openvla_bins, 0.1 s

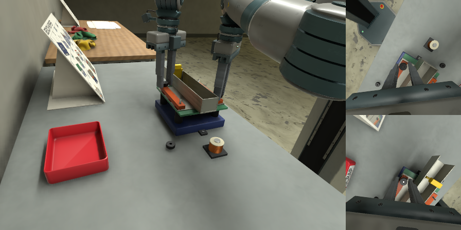R -28 -113 697, -7 86 51, 69 -33 64, 33. L 147 -69 647, -7 85 51, -46 43 -78, 33. Base. Camera 1175, 7 -86 -51

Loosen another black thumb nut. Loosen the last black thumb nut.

128 128 128 126 150 141 66 128 128 128 126 151 142 67 128 128 128
